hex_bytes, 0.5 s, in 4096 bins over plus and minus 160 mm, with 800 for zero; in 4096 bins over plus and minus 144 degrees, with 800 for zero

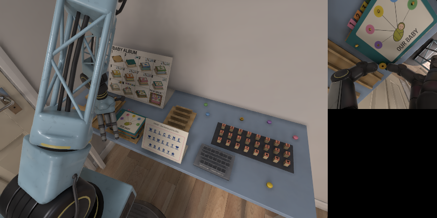R -309 692 573, 1 100 -4, 20 -4 -98, 22, tips 0 -24 158, 30 124 157, 0 21 160, -30 125 157. Base. Camera 1540, -3 73 68, 100 4 0

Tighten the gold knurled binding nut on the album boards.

7F58068017FE7EAA52FF98008547F38007BC84480077D7CF8007CE825800800800
